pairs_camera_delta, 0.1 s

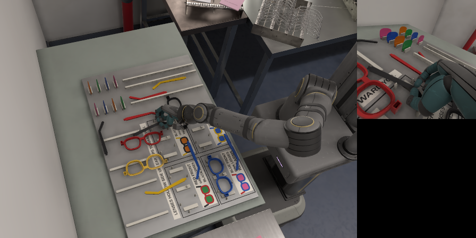R -68 18 1236, -49 62 61, -49 -78 39, 0, tips 15 32 90, 16 49 91, 6 36 59. Base. Camera 1088, 9 -52 -85

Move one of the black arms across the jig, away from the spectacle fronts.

position x=+1 y=-12 z=-18 grip=+1 thumb thumb_x=+0 thumb_y=+2 thumb_z=-1 index index_x=+0 index_y=-1 index_z=+0 middle middle_x=+0 middle_y=+0 middle_z=-1 | base forward=+0 left=+0 turn_left=+0.0
